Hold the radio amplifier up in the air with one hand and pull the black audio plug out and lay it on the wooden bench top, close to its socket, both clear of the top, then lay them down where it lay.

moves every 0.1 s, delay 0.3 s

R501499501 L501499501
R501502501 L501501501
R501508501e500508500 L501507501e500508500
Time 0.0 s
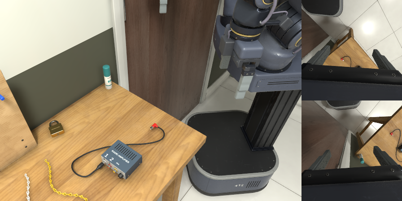C543 R509584451500600500510500400110e560514510 L553602375500600500510500400110e617508402

R501516501e500517500 L501516501e500517500
R501522501e500522500 L501522501e499522500
R501526501e499522500 L501526501e498522499
R501523502e499521500 L501523501e499521499
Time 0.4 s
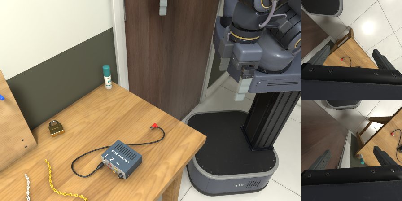C543 R509587451500600500510500400110e560515510 L553605375500600500510500400110e617509402

R501521502e500521500 L501521501e500521500
R501519501e500521500 L501519501e500521500
R501519501e500521500 L501518501e500521500
R501519501e500520500 L501518501e500520500
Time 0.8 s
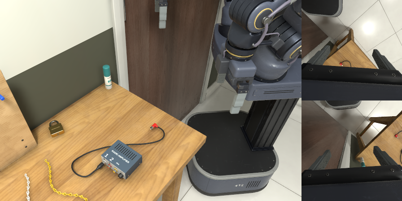C543 R509598451500600500510500400110e559525509 L553616375500600500510500400110e616518402

R501518501e500520500 L501518501e500520500
R501514501e501520500 L500514501e502520501
Re501513500 L500506501e502513501
hold
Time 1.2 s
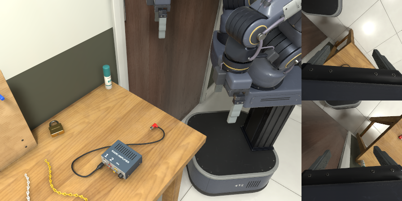C543 R509607451500600500510500400110e560534509 L553624375500600500510500400110e616527402

hold
hold
hold
R500501498500494500500 L498499500499503500494
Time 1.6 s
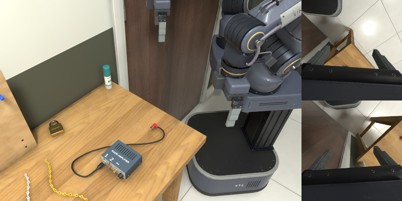C543 R509609451500600500510500400110e560539510 L552627375500600500510500400110e617533402

R499502494499486501500 L492499498499507500487
R498504487498474502500 L484498495499513500500
R496505481498463503500 L476497493498519500481
R494507473497455505500 L467497490497525500500
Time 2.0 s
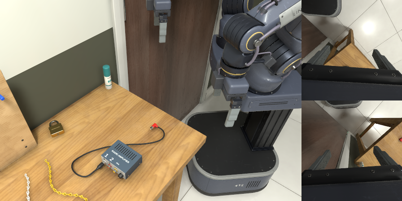C543 R509609450500600500516500401110e559539509 L552627375500600500506500400110e617533402

R492509466496452506500 L462497487497530499490
R491511461496451509500 L459496486496533499500
R491511460496452511500 L458496487496533500494
R492510459496452513500 L458497487496533500500
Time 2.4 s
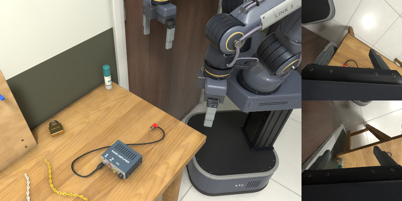C543 R507612439496600495568499426110e555543507 L539626371500600497475497403085e608534397

R491511458496452515500 L457497486496533500494
R490511458497452518500 L456497486496534500500
R490511458498452520500 L457498486496534500493
R490511458500453522500 L457498487496533500500
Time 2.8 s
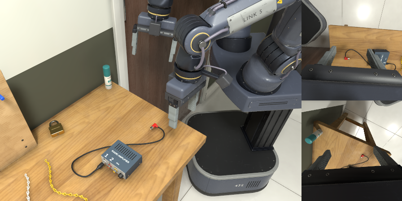C543 R503617421487598483599511490110e549549500 L521625364499600492431493428073e594538391

R490512458501454524500 L456498486496533500494
R491511459501457526500 L457499487496533500500
R491511459502458528500 L458500487496533500494
R491511458504458531500 L458501487496533500500
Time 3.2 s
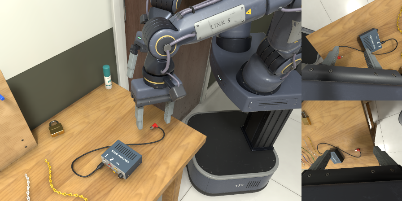C543 R498623403475592469574539555110e544557493 L501624358495599488405491471060e579544386

R490511459505461532500 L460503488496531500493
R491511460506464533500 L464504490497528500500
R491512461506467534500 L469504491497524500494
R492512463505472533500 L476504494497520500500
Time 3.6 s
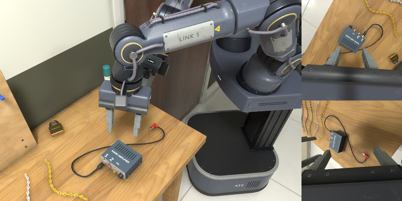C543 R493628384463580453507552585110e542565485 L482625352489599487402492520047e565555381

R493512466505476531500 L482504496498516500493
R495510472504481527500 L489503497499510501500
R495510477504485523500 L493502499499506501500
R497508482503489519500
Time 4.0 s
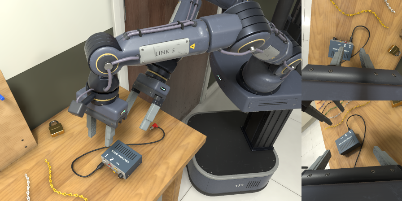C543 R489634367453565440446533578110e542575475 L470628348486598488415494552034e554567380

R498507487502491515500 L500499501
R499504492501494511500
R499502496501497507500
hold
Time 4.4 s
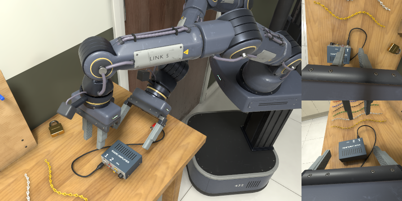C543 R487639357447552433424507565110e545584467 L467629347485598488419494559033e550571380

hold
hold
R501499501
hold
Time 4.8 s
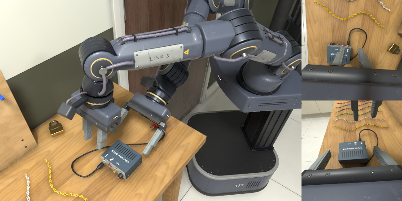C543 R486640355446549431421500562110e547586465 L467629347484598488419494559033e550571380

L502498502
L502497503
hold
hold
hold
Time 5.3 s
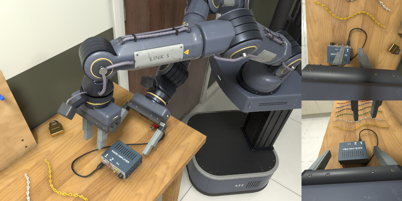C543 R486640355446549431421500562110e547587465 L467629347484598488419494559033e550571380

R500503500
R498508498
R496516495
R495521493
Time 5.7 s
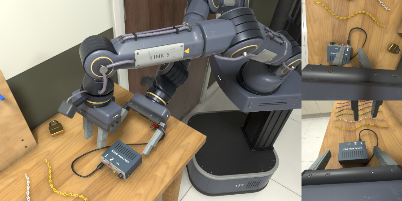C543 R486640355446549431421500562110e547587465 L467628347484598488419494559033e551571380

R495520494
R496515496499500501500 L501499501
R498510498
R500505499
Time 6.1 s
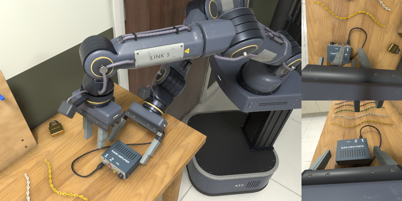C543 R484646353446549431421500562110e546595462 L467628347484598488419494559033e551571380

R500502500
hold
hold
R502498502500500500466
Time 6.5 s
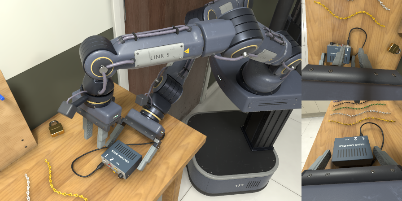C543 R483652351446548431421500562110e546603460 L467628347484598488419494559033e551571380

hold
hold
hold
hold
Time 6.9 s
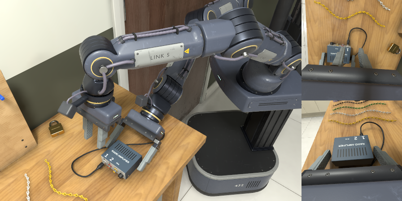C543 R483652351446548431421500562109e546604460 L467628347484598488419494559033e551571380

hold
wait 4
R503498503
hold
hold
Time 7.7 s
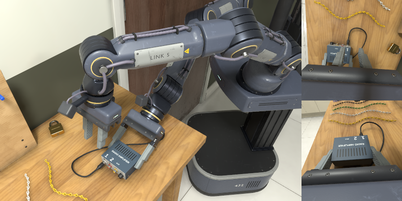C543 R483652351446548431421500562090e546604460 L467628347484598488419494559033e551571380

hold
R502489502
R502479503499499500500
R501466506499498500500
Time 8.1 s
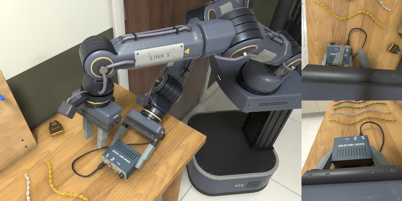C543 R483652351446549431421500562090e546602461 L467628347484598488419494559033e551571380

R500461510500497500500
R500466512
R501479512500498500500
R501489508
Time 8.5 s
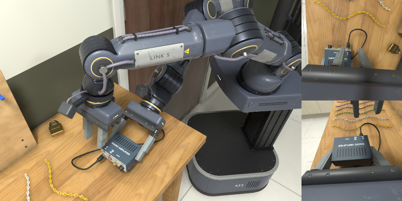C543 R483642352447548430420500560090e545596463 L467628347484598488419494559033e551571380

R501495504
hold
hold
hold
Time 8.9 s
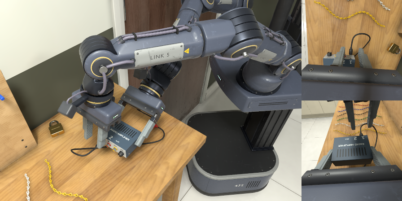C543 R483634356449549429419500558090e542587468 L467628347484598488419494559033e551571380

hold
L502508502499500499497
L504516503
L504517504
L503511504500500500500
L502506503
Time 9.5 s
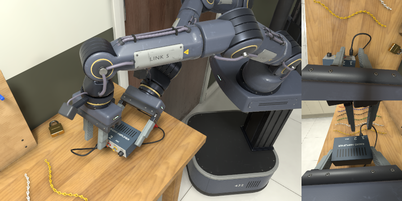C543 R483634356449549429419500558090e542587468 L467630347485598488419495559033e551571380

hold
hold
L501498501500500500470
hold
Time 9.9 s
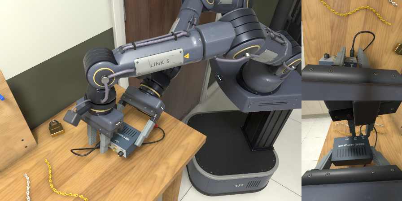C543 R483634356449549429419500558090e542587468 L468636348486598488419496559030e551571379

hold
hold
L502499501
hold
